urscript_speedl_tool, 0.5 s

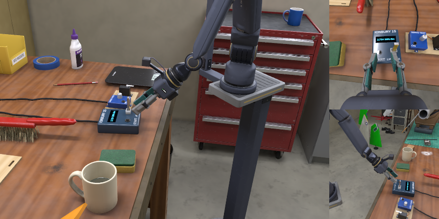R -65 522 923, -72 69 2, 3 0 100, 36. Camera 604, 2 50 87, 100 -3 0

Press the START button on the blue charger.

speedl(in_tool([0.024, -0.027, 0.060, 0.01, -0.09, 0.00]), a=5)
rq_move(254)
